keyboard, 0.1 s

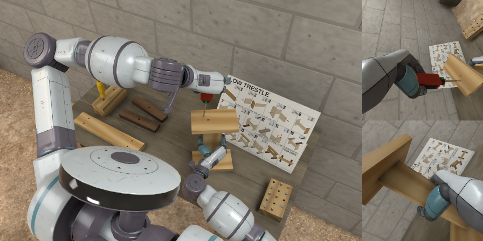R 75 1070 814, -17 1 98, 98 1 17, 25, tips 21 28 150, 29 80 151, 7 66 151. L 62 740 769, 7 71 70, -100 1 9, 35, tips 14 -27 153, 30 -81 154, 7 -83 153. Base. Camera 1222, -3 77 64, 100 4 0

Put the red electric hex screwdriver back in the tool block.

R> x15 L> q1 x15
